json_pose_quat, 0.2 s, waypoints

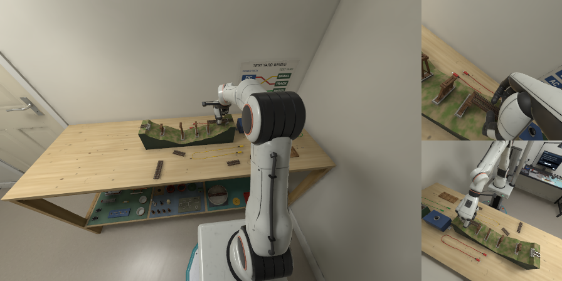R 753 26 144, -3 -1 -100, 100 2 -3, 9, tips 25 45 154, 25 89 157, 9 62 96, -14 59 86, -30 57 78. Base. Camera 22 148 726, 69 -7 -72, -10 -99 0
{"arm": {"position": [0.753, 0.026, 0.144], "rotation": [0.007, -0.699, -0.715, 0.017], "gripper": 0.009, "thumb": [0.025, 0.045, 0.154], "index": [0.025, 0.089, 0.157], "middle": [0.009, 0.062, 0.096], "ring": [-0.014, 0.059, 0.086], "little": [-0.030, 0.057, 0.078]}, "base": [0.000, 0.000, 0.000]}

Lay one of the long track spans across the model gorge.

{"arm": {"position": [0.753, 0.026, 0.143], "rotation": [0.008, -0.699, -0.715, 0.018], "gripper": 0.000, "thumb": [0.025, 0.049, 0.153], "index": [0.025, 0.086, 0.156]}}
